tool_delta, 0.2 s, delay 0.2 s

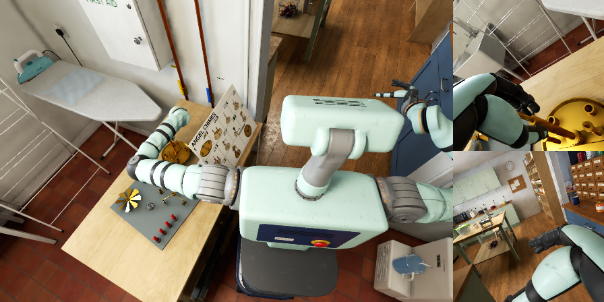R 535 571 619, -52 37 77, 82 -3 57, 81, tips 13 -10 103, 18 89 104, 3 90 105. L -341 870 657, 0 100 1, 100 0 -1, 18, tips 13 -24 105, 20 -54 105, 5 -54 105. Base. Camera 1871, -5 83 55, 100 6 0

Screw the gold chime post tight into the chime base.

R500499499500500500500 L499500499500499499495t500494500i500503500m500504500 B500500500
